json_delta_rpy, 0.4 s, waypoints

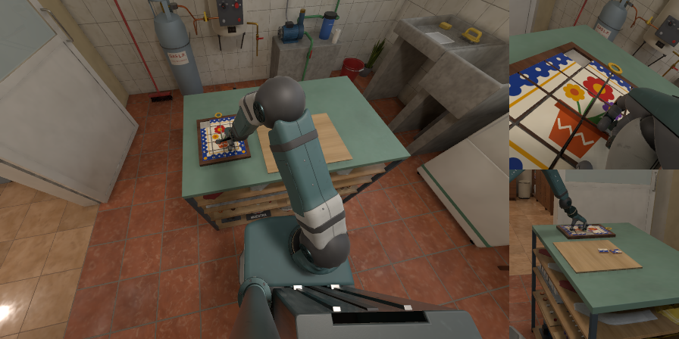R 572 302 17, -5 20 -98, 97 22 0, 28, tips 17 18 107, 16 79 108, 6 43 68. Base. Camera 7 172 723, 50 -1 -87, -2 -100 0

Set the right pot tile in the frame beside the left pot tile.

{"arm": {"position": {"x": 0.3, "y": 0.1, "z": -0.5}, "rotation": {"roll": 0.0, "pitch": -0.1, "yaw": 0.0}, "grip": 0.35, "thumb": {"thumb_x": -1.1, "thumb_y": -5.4, "thumb_z": 2.9}, "index": {"index_x": -0.9, "index_y": 3.9, "index_z": 7.1}, "middle": {"middle_x": 0.0, "middle_y": 0.0, "middle_z": 3.0}}}
